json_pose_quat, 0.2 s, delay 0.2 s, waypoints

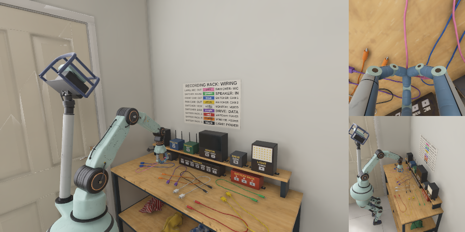R 523 111 66, 0 0 -100, 95 33 0, 1, tips 0 -8 133, 7 4 133, -8 4 133. Base. Camera -336 -857 628, 72 68 -15, 68 -73 -5
{"arm": {"position": [0.523, 0.111, 0.066], "rotation": [0.002, 0.581, 0.814, 0.001], "gripper": 0.001, "thumb": [0.000, -0.008, 0.133], "index": [0.007, 0.004, 0.133], "middle": [-0.008, 0.004, 0.133]}, "base": [0.000, 0.000, 0.000]}

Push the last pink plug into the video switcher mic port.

{"arm": {"position": [0.494, 0.114, 0.016], "rotation": [-0.001, 0.578, 0.816, 0.000], "gripper": 0.000, "thumb": [0.000, 0.001, 0.127], "index": [-0.005, -0.003, 0.124], "middle": [0.004, -0.002, 0.124]}}
